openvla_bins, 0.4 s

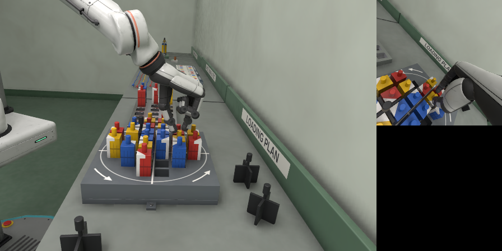R -23 0 752, -2 91 42, 91 -16 38, 5, tips 20 47 177, 22 82 179, 9 65 89, -15 61 80, -31 59 72. Camera 443, 7 -92 -37

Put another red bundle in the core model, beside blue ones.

109 94 170 128 128 128 40 129 121 127 128 138 127 128 126 137 129 124 135 128 125 135
